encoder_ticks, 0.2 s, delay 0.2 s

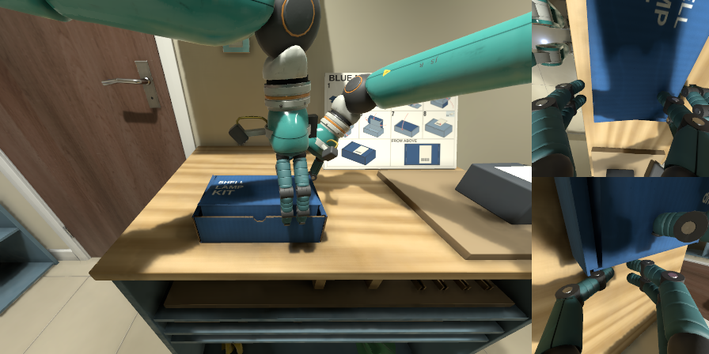R joints 80 36 -83 53 -54 56 105, 575 -55 41, -3 58 -82, -4 81 58, 17, tips 0 -17 145, 12 16 146, -12 16 146. L joints 89 26 -80 83 84 -77 -101, 454 -40 86, 1 -7 -100, 100 5 1, 102, tips 0 62 145, 12 -57 147, -12 -57 147. Torso joints 479. Base. Head 0 31. Camera 197 0 276, 85 0 -52, 0 -100 0
2958,2452,1106,2655,1430,2688,3237,17,0,-17,145,12,16,146,-12,16,146,3065,2341,1143,2996,3008,1171,896,102,0,62,145,12,-57,147,-12,-57,147,479,0,0,2048,2047,2406

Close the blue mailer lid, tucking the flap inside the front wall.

2960,2455,1106,2659,1429,2686,3239,17,0,-17,145,12,17,146,-12,16,146,3077,2355,1157,3021,3039,1141,883,87,0,47,147,12,-57,147,-12,-57,147,479,0,0,2048,2048,2405
